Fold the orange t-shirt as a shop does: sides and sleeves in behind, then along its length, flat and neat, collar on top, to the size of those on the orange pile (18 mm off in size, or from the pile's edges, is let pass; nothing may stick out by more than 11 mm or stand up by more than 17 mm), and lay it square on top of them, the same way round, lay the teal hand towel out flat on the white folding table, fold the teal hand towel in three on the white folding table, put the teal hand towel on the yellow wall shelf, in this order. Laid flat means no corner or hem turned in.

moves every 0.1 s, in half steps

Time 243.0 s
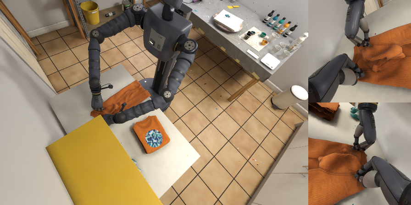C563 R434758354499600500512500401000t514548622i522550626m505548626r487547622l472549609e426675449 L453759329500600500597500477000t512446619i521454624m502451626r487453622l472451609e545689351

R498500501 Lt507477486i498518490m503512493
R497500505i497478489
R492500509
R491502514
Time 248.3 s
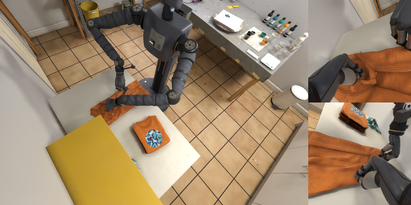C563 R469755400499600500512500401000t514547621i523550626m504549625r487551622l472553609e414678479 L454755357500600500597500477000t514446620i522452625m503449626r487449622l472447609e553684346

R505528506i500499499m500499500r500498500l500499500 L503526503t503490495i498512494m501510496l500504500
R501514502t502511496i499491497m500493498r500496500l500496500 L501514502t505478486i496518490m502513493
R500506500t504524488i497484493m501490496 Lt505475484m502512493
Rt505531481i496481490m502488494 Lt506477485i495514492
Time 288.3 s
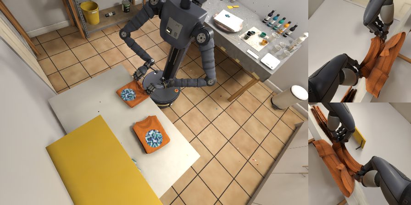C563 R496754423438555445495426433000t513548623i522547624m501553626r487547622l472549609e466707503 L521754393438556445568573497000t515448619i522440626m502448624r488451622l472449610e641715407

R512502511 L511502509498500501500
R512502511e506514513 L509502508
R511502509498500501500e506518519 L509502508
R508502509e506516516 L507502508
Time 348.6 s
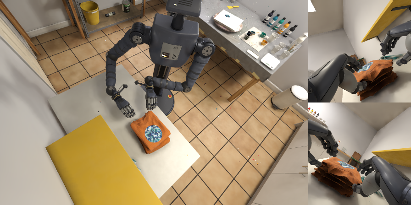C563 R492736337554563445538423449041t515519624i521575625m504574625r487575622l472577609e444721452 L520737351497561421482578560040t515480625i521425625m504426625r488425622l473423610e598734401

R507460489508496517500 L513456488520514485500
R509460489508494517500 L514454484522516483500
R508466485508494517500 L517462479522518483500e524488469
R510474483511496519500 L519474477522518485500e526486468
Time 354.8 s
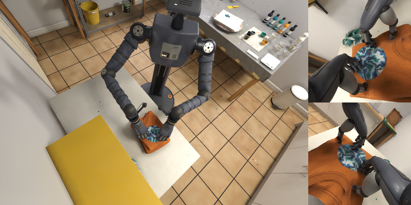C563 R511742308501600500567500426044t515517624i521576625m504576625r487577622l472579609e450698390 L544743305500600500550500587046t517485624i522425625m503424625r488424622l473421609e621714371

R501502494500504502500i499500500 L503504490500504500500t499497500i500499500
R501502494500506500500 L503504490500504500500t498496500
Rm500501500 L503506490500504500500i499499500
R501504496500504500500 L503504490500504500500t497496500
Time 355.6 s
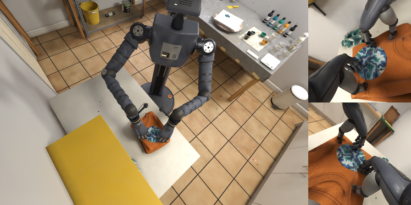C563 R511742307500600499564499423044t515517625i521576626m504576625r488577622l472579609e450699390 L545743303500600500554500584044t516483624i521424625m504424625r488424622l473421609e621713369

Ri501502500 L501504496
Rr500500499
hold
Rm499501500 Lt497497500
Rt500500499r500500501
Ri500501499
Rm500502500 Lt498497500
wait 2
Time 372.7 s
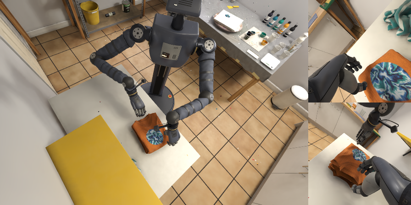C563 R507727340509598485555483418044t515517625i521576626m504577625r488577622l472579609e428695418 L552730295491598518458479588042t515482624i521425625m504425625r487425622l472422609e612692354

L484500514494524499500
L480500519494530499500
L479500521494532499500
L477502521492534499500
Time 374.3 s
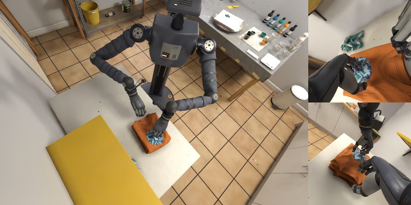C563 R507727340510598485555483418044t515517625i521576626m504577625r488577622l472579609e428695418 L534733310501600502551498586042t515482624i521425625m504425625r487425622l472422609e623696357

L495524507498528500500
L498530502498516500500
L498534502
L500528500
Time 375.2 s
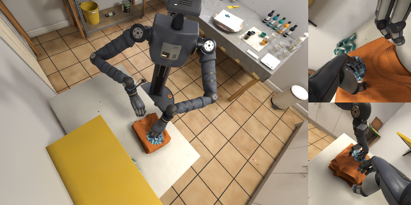C563 R507727340509598485555482418044t515517625i521576626m504577625r488577622l472579609e428695418 L533742311500600500564500577042t515481624i521425625m504425625r487425622l472422609e624699359

L500496500
L500486500i500500501
L500474500t499500501e505484491
L500466498
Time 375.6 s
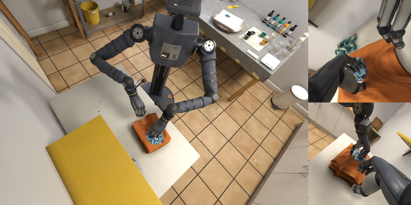C563 R507727340509598485555483418044t515517625i521576626m504577625r488577622l472579609e428695418 L533738311500600500564500577042t515482625i521425626m504425625r487425622l472422609e624697358

L500472488
L499486476
L496494456t500500499i500500499
L496496438
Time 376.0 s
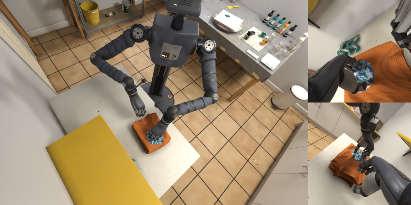C563 R507726340509598485555483418044t515517625i521576626m504577625r488577622l472579609e428695418 L532736304500600500564500577042t515481625i521425625m504425625r487425622l472422609e622694356

L497496430
L495498434
L495500450
L498504470
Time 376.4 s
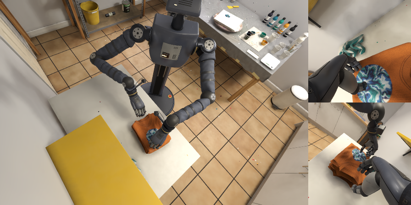C563 R506727340509598485555483418044t515517625i521576626m504577625r488577622l472579609e428695418 L531735291500600501564499576042t515482624i521425625m504425625r487425622l472422609e614691354

L500522488
L502536498
L500532500
L500518500
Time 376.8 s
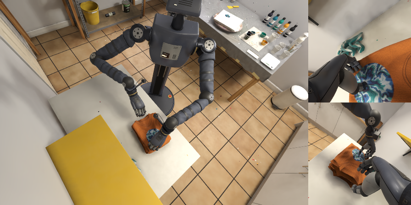C563 R507727340509598485555483418044t515517625i521576626m504577625r488577622l472579609e428695418 L531741290500600500564500577042t515482624i521425625m504425625r487425622l472422609e613693355

L500508500
hold
Li500500501
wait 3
L500496500
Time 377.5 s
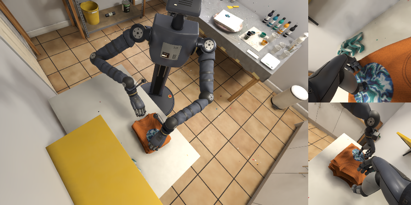C563 R507727340510598485555483418044t515517625i521576626m504577625r488577622l472579609e428695418 L531742290500600500564500577042t515482624i521425626m504425625r487425622l472422609e613694355

L500488500
L500474500m499500500
L500460500500502500500i500500499e509476491
L505454503500506500500
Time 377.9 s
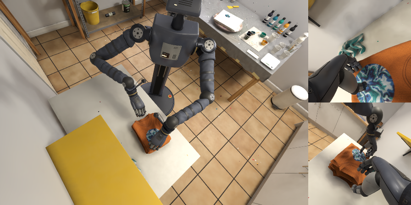C563 R506727340510598485555483418044t515517625i521576626m504577625r488577622l472579609e428695418 L531738290500600500564500576042t515482624i521425626m504425625r487425622l472422609e614691354

L513456506500510500500m501500500
L524460513500512500500m501500500
L535464518500512500500
L543470520500512500500
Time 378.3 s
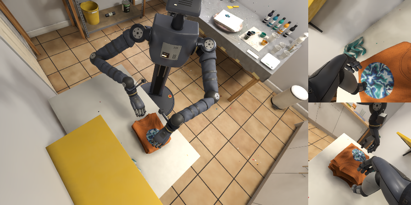C563 R506727340510598485555482418044t515517625i521576626m504577625r488577622l472579609e428695418 L536728293500600500571500571042t515482624i521425625m504425625r487425622l472422609e620688353

L543476522502510500500
L533486518502506500500
L519492509500504500500
L509498505
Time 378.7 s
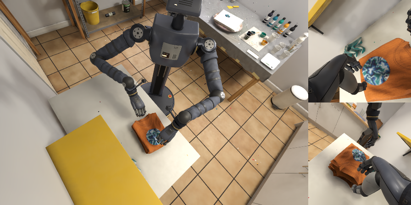C563 R507727340510598485555483418044t515517625i521576626m504577625r488577622l472579609e428695418 L543724296500600500574500567042t515482624i521425625m504425625r487425622l472422609e628687355

hold
hold
hold
B505500500
B517500500
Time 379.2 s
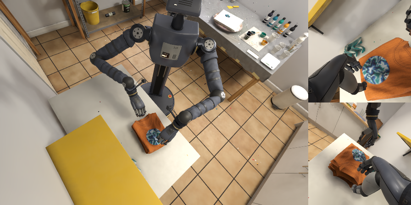C563 R507726339510598485555482419044t515517625i521576626m504577625r488577622l472579609e428695417 L544724296500600500574500567042t515482624i521425625m504425625r487425622l472422609e629687354

B531500497
B538499489
B534499486
B521499487
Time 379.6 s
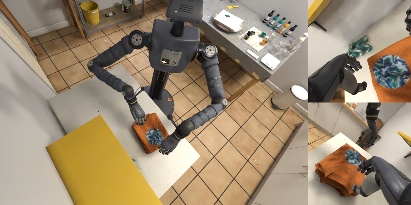C563 R507727323510599486556483419044t515517625i521576626m504577625r488577622l472579609e427695401 L545725281500600500573500568042t515482624i521425625m504425625r487425622l472422609e629687342

hold
hold
hold
hold
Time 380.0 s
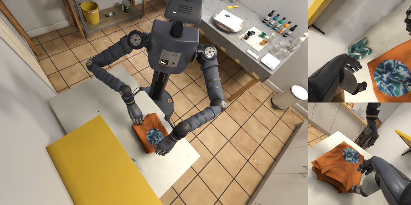C563 R504726325509598485554482418044t515517625i521576626m504577625r488577622l472579609e425695403 L540723282500600499575500566042t515482624i521425625m504425625r487425622l472422609e626687338

hold
hold
hold
hold
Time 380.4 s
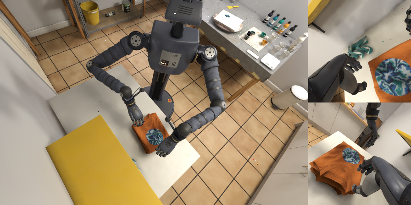C563 R504727323510598486555483418044t515517625i521576626m504577625r488577622l472579609e426695402 L541725280500600500575500567042t515482624i521425625m504425625r487425622l472422609e627687338

hold
R500500498 B500500500
R497502490502504500500
R490500485502508500500
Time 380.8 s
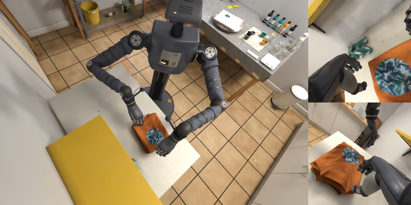C563 R504727323509599486554483418044t515517625i521576626m504577625r488577622l472579609e426695402 L541724280500600500575500567042t515482624i521425625m504425625r487425622l472422609e627687338

R483496476502516502500
R475494463504522501500
R471496449504528501500
R470498442506532503500
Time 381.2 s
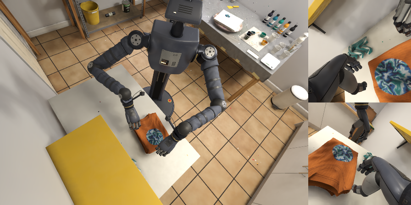C563 R499726315507599487541486410044t515517625i521576626m504577625r488577622l472579609e428696398 L541724280500600500575500567042t515482624i521425625m504425625r487425622l472422609e627687338

R470500440506534503500
R472498439506534503500
R474498439506532503500
R475500437506530501500
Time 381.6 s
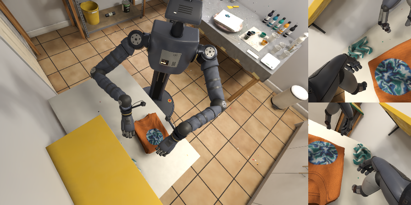C563 R492726302502600492517492402044t515517625i521576626m504577625r488577622l472579609e434698389 L541724280500600500575500567042t515482624i521425625m504425625r487425622l472422609e627687338

R477502433506530501500
R481502432504528501500
R485504431504528501500
R487506431506528501500
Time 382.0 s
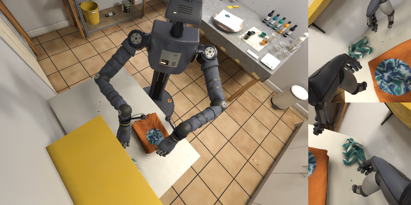C563 R488726287501600496495496400044t515517625i521576626m504577625r488577622l472579609e443698378 L541724280500600500575500567042t515482624i521425625m504425625r487425622l472422609e627687338

R489506435504526501500
R490504443504522499500
R493504461502516500500
R497502476500510500500
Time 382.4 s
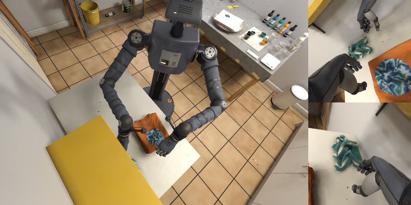C563 R485728275501600500479500402044t515517625i521576626m504577625r488577622l472579609e452696369 L542724280500600500575500567042t515482624i521425625m504425625r487425622l472422609e627687338

Re505492491
hold
hold
R500500500
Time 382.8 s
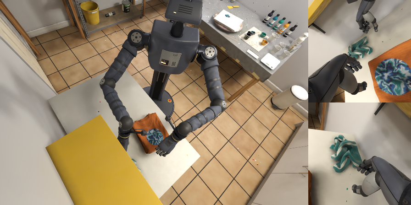C563 R485728274500600500477500403044t515517625i521576626m504577625r488577622l472579609e452695368 L541724280500600500575500567042t515482624i521425625m504425625r487425622l472422609e627687338

hold
R500498500 L500498500
Re499506496 Le500506498
Re499512494 Le499512496
Re499516492 Le501516494
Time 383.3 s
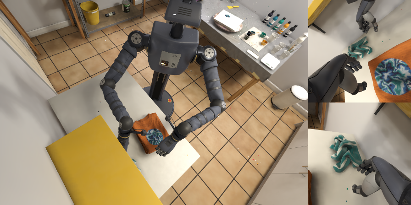C563 R485728274500600500477500403044t515517625i521576626m504577625r488577622l472579609e452696368 L541724280500600500575500566042t515482624i521425625m504425625r487425622l472422609e627688338

Re499518492 Le501516494
Re499520492 Le499520494
Re499520490 Le499520494
Re499522490 Le499520492
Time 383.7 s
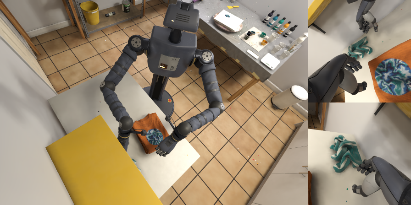C563 R485728274500600500477500403044t515517625i521576626m504577625r488577622l472579609e452701366 L541724280500600500575500566042t515482624i521425625m504425625r487425622l472422609e627693337

Re501522490 Le499520492
Re501520492 Le497518494
Re501514492 Le497516494
Re501512494 L500500502e497512496
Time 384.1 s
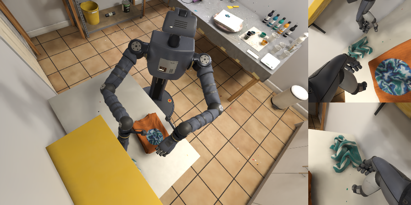C563 R485728274500600500477500403044t515517625i521576626m504577625r488577622l472579609e451705364 L541724280500600500575500567042t515482624i521425625m504425625r487425622l472422609e626697335

R500502500e501510496 Le500510498
L500500500
hold
hold
hold
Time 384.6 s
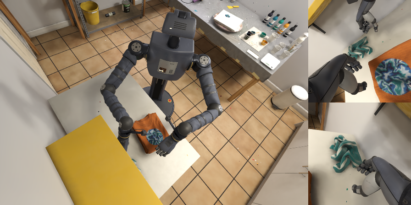C563 R485728274500600500477500403044t515517625i521576626m504577625r488577622l472579609e452706364 L542724280500600500575500566042t515482624i521425625m504425625r487425622l472422609e626698335

R498502500498498500500t500496500i500505500m500504500r500504500l500504500
R494504497494496501500t500495500i500506500m500505500r500506500l500505500
R489508493488492502500l500505500
R485514490482486502500m500502500
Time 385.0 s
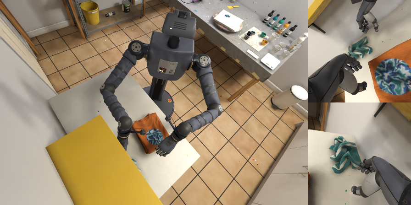C563 R484729273500600495480495402053t514513625i521581626m504581625r488582622l472584609e450708366 L542724280500600500575500566042t515482624i521425625m504425625r487425622l472422609e626698335

R480520485478482503500
R475524483476482501500
R476526483474482502500
R475526483474480502500
